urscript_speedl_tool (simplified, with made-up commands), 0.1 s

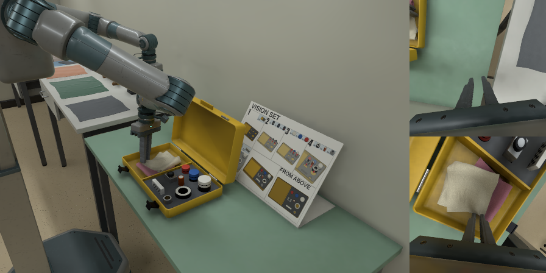R -246 719 1148, -9 99 -14, -54 -17 -83, 12. L -261 576 1521, 0 100 0, -81 0 59, 24. Base. Camera 743, 0 47 88, 100 -1 0

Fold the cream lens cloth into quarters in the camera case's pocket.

right: speedl(in_tool([0.001, 0.003, -0.062, 0.00, 0.00, 0.00]), a=5)
right: rq_move(231)
left: speedl(in_tool([0.000, 0.000, 0.000, 0.00, 0.00, 0.00]), a=5)
left: rq_move(207)
set_base([0.000, 0.000, 0.00])
